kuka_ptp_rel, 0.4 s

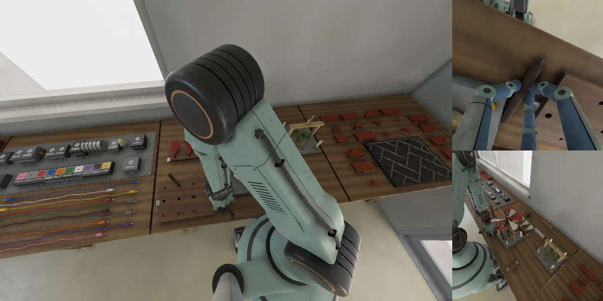R joints -44 40 144 -151 9 114, 197 199 16, 3 0 -100, 15 99 0, 10, tips 0 -21 147, 9 6 144, -4 6 145. Torso joints 318. Base. Camera 35 200 754, 51 -7 -86, -15 -99 0

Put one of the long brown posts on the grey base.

PTP_REL {A1 0.14, A2 -0.61, A3 0.10, A4 1.45, A5 -0.44, A6 -1.61}
GRIP(0.0)
SET_index({index_x -1.0, index_y -0.2, index_z -0.7})
